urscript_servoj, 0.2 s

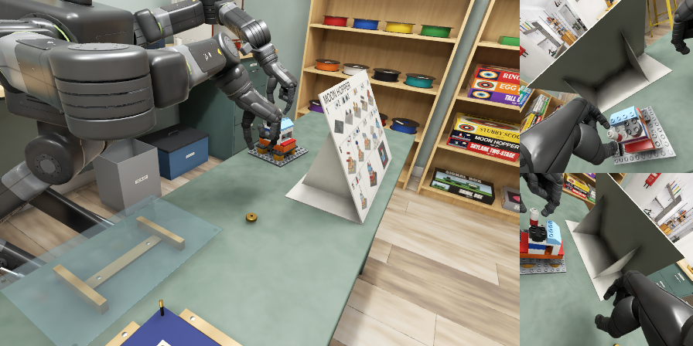R joints 101 43 -90 122 57 -79 74, 497 -100 884, 0 0 -100, 99 14 0, 17, tips 15 25 125, 15 70 125, 6 43 74, -10 40 66, -22 40 59. L joints 124 45 -116 110 75 -50 51, 548 150 898, 0 0 -100, -93 37 0, 14, tips 15 -25 125, 16 -65 126, 7 -44 64, -10 -42 58, -22 -41 52. Torso joints 190. Base. Camera 492 -760 1173, 1 87 -49, 100 3 8
servoj([1.7689, 0.7472, -1.5658, 2.1233, 0.9910, -1.3714, 1.2984]) # right
rq_move(210) # right
set_thumb([0.015, 0.025, 0.125]) # right
set_index([0.015, 0.070, 0.125]) # right
set_middle([0.006, 0.043, 0.074]) # right
set_ring([-0.010, 0.040, 0.066]) # right
set_little([-0.022, 0.040, 0.059]) # right
servoj([2.1589, 0.7793, -2.0166, 1.9166, 1.3100, -0.8805, 0.8888]) # left
rq_move(217) # left
set_thumb([0.015, -0.025, 0.125]) # left
set_index([0.016, -0.065, 0.126]) # left
set_middle([0.007, -0.044, 0.064]) # left
set_ring([-0.010, -0.042, 0.058]) # left
set_little([-0.022, -0.041, 0.052]) # left
set_torso([0.190])
set_base([0.000, 0.000, 0.0000])

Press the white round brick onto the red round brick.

servoj([1.7672, 0.7462, -1.5670, 2.1232, 0.9891, -1.3710, 1.2997]) # right
set_index([0.015, 0.069, 0.125]) # right
set_middle([0.006, 0.043, 0.073]) # right
set_ring([-0.010, 0.040, 0.065]) # right
set_little([-0.021, 0.040, 0.059]) # right
servoj([2.2288, 0.8341, -1.9930, 1.9467, 1.3960, -0.9319, 0.8227]) # left
rq_move(202) # left
set_thumb([0.015, -0.020, 0.125]) # left
set_index([0.015, -0.072, 0.126]) # left
set_middle([0.007, -0.044, 0.070]) # left
set_ring([-0.010, -0.040, 0.063]) # left
set_little([-0.021, -0.039, 0.057]) # left
set_base([0.000, 0.000, 0.0001])
